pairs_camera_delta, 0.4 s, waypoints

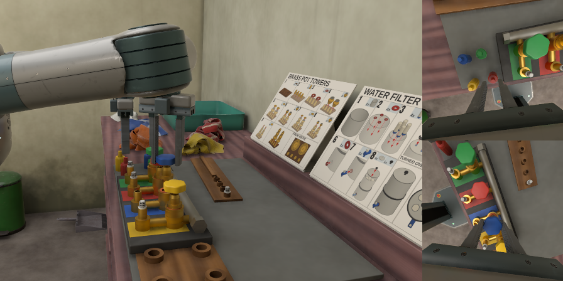R -112 47 966, -4 97 25, 98 9 -20, 50. L -278 25 1250, -4 97 25, 24 25 -94, 32. Base. Camera 1277, 4 -97 -25

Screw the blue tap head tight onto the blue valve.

R: position x=+0 y=+2 z=+0 rotation rx=+0.1 ry=-0.2 rz=-0.1 grip=-10 | L: position x=+0 y=+0 z=+0 rotation rx=+0.0 ry=+0.2 rz=-0.4 | base forward=+0 left=+1 turn_left=+0.0
